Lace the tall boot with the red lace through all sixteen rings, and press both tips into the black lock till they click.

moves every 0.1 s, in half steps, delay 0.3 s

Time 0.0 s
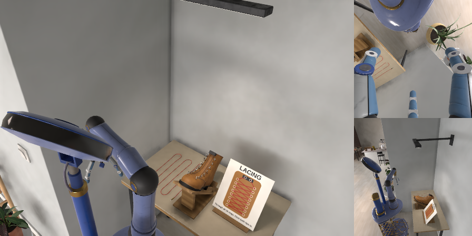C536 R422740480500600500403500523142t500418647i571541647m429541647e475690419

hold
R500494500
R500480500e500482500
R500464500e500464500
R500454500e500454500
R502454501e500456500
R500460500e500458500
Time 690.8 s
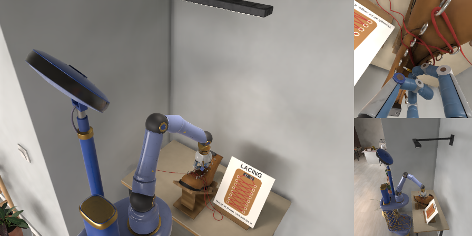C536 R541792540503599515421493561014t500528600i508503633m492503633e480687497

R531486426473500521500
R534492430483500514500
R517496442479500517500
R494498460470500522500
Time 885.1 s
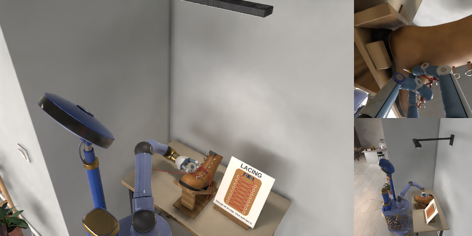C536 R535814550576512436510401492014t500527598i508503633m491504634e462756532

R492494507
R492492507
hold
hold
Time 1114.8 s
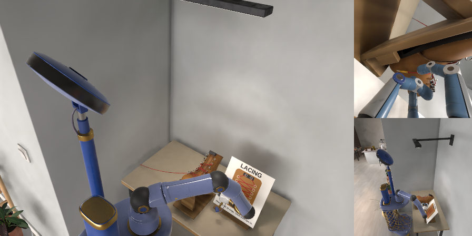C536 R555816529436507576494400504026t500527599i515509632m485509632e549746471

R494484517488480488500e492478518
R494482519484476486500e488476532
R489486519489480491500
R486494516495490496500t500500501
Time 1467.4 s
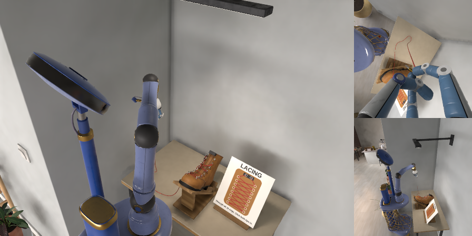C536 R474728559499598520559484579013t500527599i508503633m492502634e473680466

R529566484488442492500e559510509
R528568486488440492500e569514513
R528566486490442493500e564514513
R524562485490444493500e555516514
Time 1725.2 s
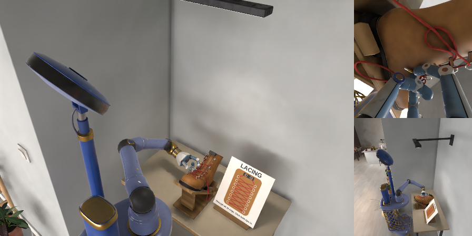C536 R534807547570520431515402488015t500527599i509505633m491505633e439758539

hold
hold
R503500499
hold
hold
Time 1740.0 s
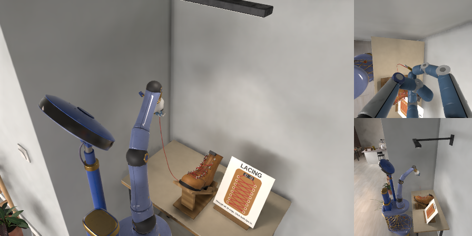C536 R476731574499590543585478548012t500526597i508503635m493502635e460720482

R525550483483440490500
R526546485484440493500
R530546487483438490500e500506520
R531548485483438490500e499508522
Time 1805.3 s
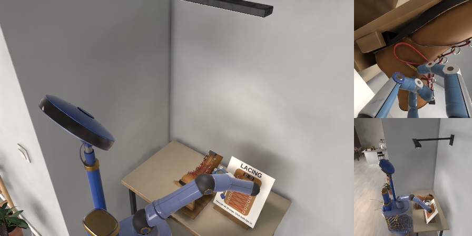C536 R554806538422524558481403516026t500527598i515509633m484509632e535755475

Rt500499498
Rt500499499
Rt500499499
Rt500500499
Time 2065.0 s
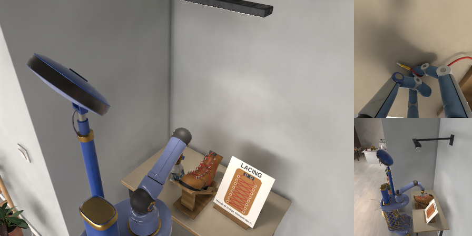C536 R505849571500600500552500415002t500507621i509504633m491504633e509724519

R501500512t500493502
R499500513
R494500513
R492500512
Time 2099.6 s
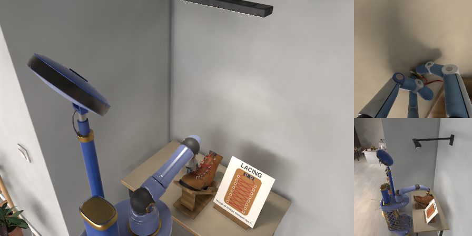C536 R528849584500600500550500414024t500528599i514508632m486508633e520738519

hold
hold
Rt500500499
hold
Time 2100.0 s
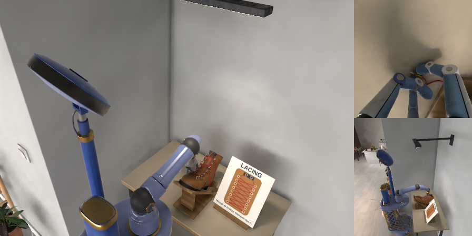C536 R528848584500600500550500414023t500527599i514508633m486508633e520738519

hold
R500498496t500500501
R501498492501498503500
R503498493t500501502
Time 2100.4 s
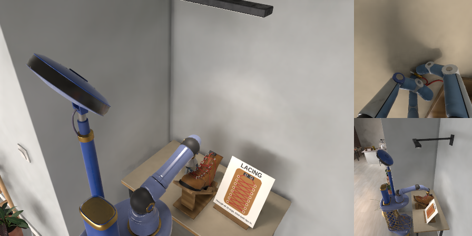C536 R528848584500600500550500414023t500527598i514508633m486508633e520738519

R503500493
R501500492t500500498
R502500490t500499499
R504498491t500499499
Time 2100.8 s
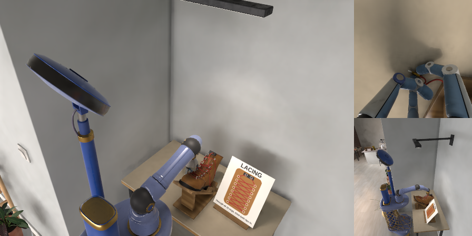C536 R528848582499600500551501414024t500528600i514508633m486508633e521738518

R504500491t500499499
R504500491
R503500493t500501500
R502498496t500501501
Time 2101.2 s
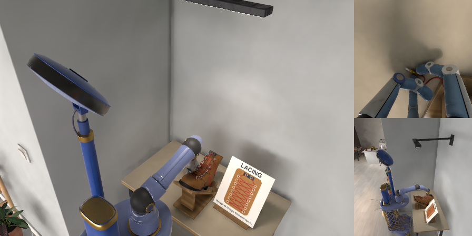C536 R529848581499600500551501414023t500527598i514508633m486508633e522737516

Rt500501502
Rt500501502
Rt500500501
Rt500499499
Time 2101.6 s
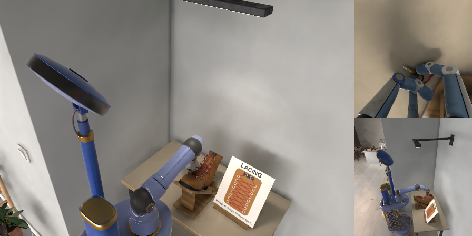C536 R530848580499600500551501414024t500527598i514508633m486508633e522736516

R499500502t500499499
R498502504t500499499
Rt500500499
hold
hold
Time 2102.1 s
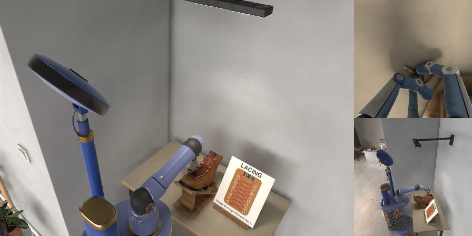C536 R529848580499600500551501414023t500527598i514508633m486508633e522736516

Rt500500501i497498501m503498501
hold
Rt500501502i497498501m504497500
Rm504497499
Rt500500498m505497498
Rt500499499m505497498
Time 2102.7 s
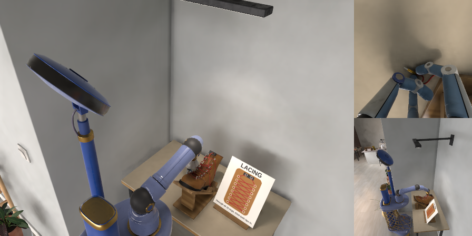C536 R529848580499600500551501414020t500527599i512507633m488507634e522736516

Rm505497498
Rt500499500m505497498
Rm505498497
hold
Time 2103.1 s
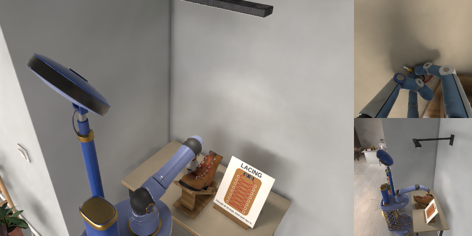C536 R529848580499600500551501414015t500527598i511506633m493503632e522736516

Rt500501501m504499498
hold
Rt500501502
R500500500m503500498
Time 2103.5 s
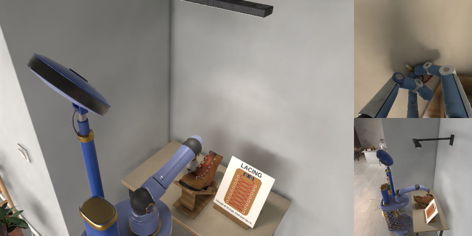C536 R529848580499600500551501414014t500527598i511506633m495502632e522736516

Rt500499498
Rt500499499i500499500
hold
hold
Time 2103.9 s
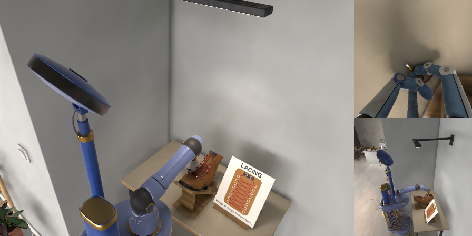C536 R529848580499600500551501414014t500527599i511506633m495502632e522736516

Rt500500499i496499501m505498497
Rm506497496
Rt500501500
R498500499t500501501
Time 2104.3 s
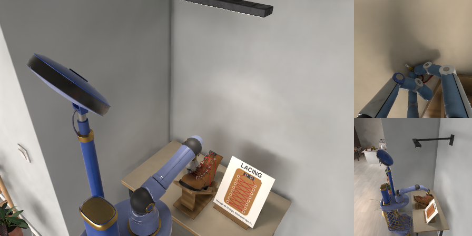C536 R529848580499600500551501414014t500527599i511505633m495502632e522736516

Rt500501502m506499495
Ri498500500
Rt500499499
hold
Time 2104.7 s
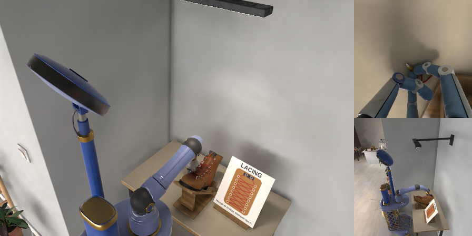C536 R529848580499600500551501414013t500528599i510505634m495500633e522736516

hold
R502500501501500498500t500477527i496500498m497505500
Rt500461533i501503497m491509500
R502500501501500498500i504504498m489510500
Ri506504498m491508500
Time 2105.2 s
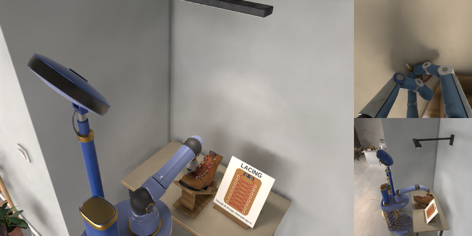C536 R529848580499600500551501414012t500526599i510504634m495500632e522736516

Rt500487506i503502500m498502500
R500500500m501499500
Rt500493503i500500501
Rt500494503m501498500
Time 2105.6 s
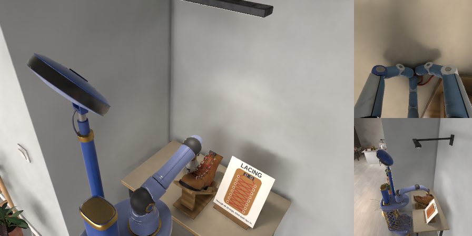C536 R530848580501600501551500414014t500490630i514508632m484510632e522736516

Rt500495503
Rt500495504
hold
Rt500504504
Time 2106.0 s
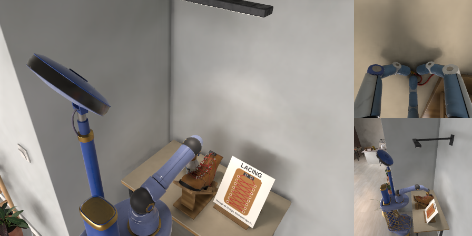C536 R530848580501600501551501414017t500484631i514508633m486508633e522736516

hold
hold
hold
hold
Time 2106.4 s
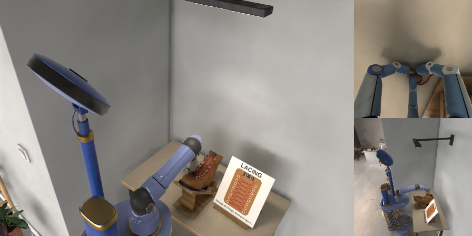C536 R529847581500600501551501414014t500487633i514508633m486508633e522735516

hold
hold
hold
hold
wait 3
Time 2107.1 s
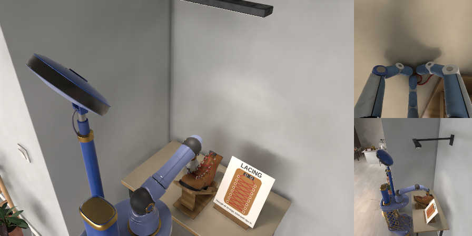C536 R530848580501600501551501414012t500490633i514508633m486508633e522736516

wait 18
R500502500t500493500i499499500m501500500
R500498500t500492500i500499500
R500494500t500491500
R499490497t500496500
R498490495t500500501
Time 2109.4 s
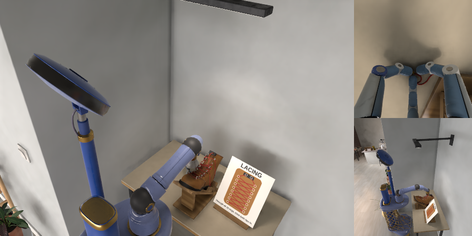C536 R530847580500600501551501414015t500486632i514508633m486508633e522735516

R497494492t500502500i500501500
R498496495
hold
hold
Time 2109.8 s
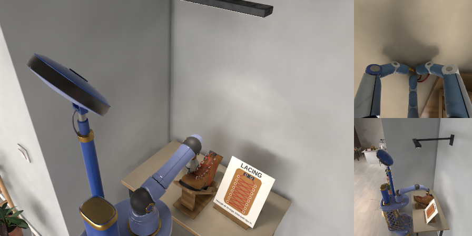C536 R529846579501600501551500414017t500483633i514508633m486508633e522734515

hold
Rt500504504
Rt500506501
Rt500510495
Rt500510495
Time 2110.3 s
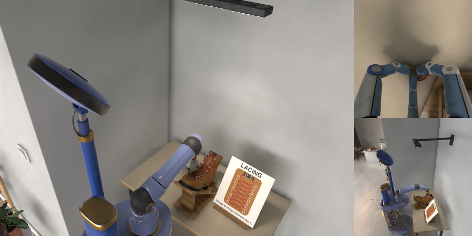C536 R529845579501600501551500414016t500484633i514508633m486508633e522733515

Rt500510495
Rt500509494
Rt500509494
Rt500509493
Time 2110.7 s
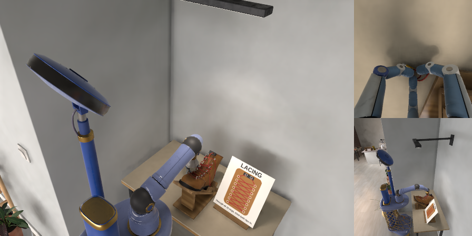C536 R529846579501600501551500414008t500496630i514508633m486508633e522733515

Rt500509493
Rt500508493
Rt500508492
Rt500508492
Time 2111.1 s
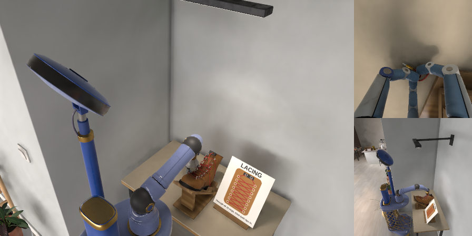C536 R529846579501600501551500414011t500508621i514508633m486508633e522733515

Rt500507492
R498504505t500507492
R496508509t500506492
R497510507t500506492
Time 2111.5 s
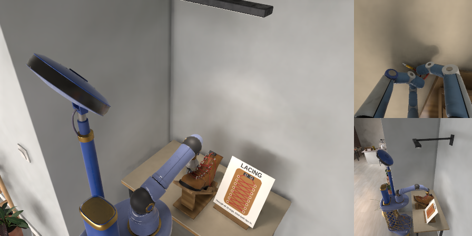C536 R529846579501600501551500414016t500517612i514508633m486508633e522733515

R499510502t500506492
R500508500t500505493
R501506498t500503496
R502502496t500501499
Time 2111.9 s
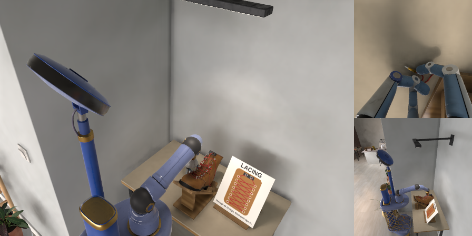C536 R529847580500600501551500414021t500524603i514508633m486508633e521735516

R503500497t500501501
hold
R501500498t500500498
Rt500499499
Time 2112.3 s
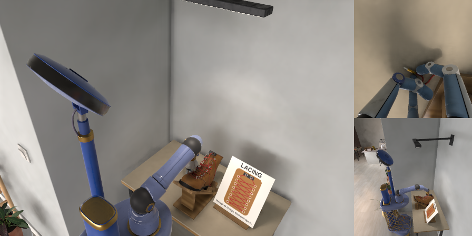C536 R529848580501600501551500414023t500527599i514508633m486508633e522736516

Rt500499499
Rt500499499i497498501m503498501
hold
Rt500501500i496498500m504498500
Rt500501501i495497499m505497499
Rt500501502i495497498m505497498
Ri495497498m505497498
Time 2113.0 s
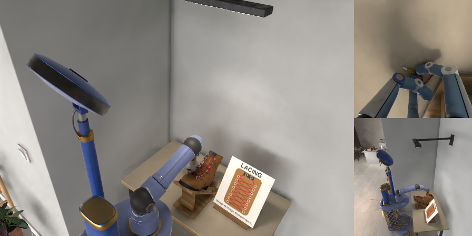C536 R529848580501600501551500414020t500527597i512507634m489507633e522736516

Rt500500501i495497497m505497497
Rt500499499i495497498m505497498
Ri495498497m505498497
hold
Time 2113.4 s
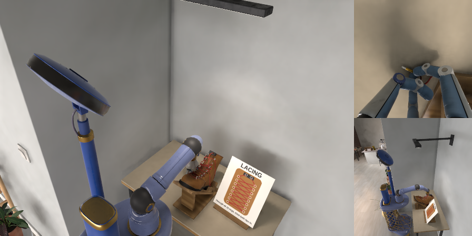C536 R529848580501600501551500414013t500528599i507504632m493504632e522736516

Rt500500499m505499497
hold
hold
Rt500477528i501503501m498503501
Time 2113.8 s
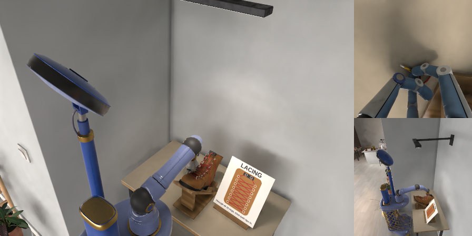C536 R529848580501600501551500414011t500527598i507502632m494502632e522736516

R500498500t500461534i506506501m493507501
R500492500t500465526i509508500m490508500
R500488500t500478512i507505500m493505500
R497488501t500487506i502502499m498502499
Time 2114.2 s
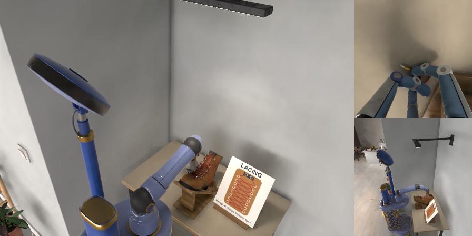C536 R529848580501600501551500414003t500510620i508504633m492504632e522736516

R495488502i500499500
R493492501m501499500
R495498502
hold
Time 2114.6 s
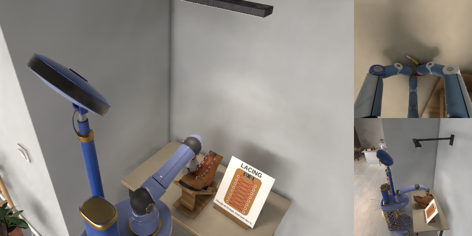C536 R529846580501600501551500414016t500485632i514509633m485509632e521734515

hold
R500498500
hold
hold
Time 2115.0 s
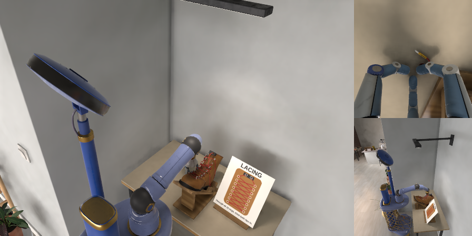C536 R528846580501600501551500414016t500484633i514508633m486508632e521734516

hold
Rt500503502
Rt500504503
Rt500507499
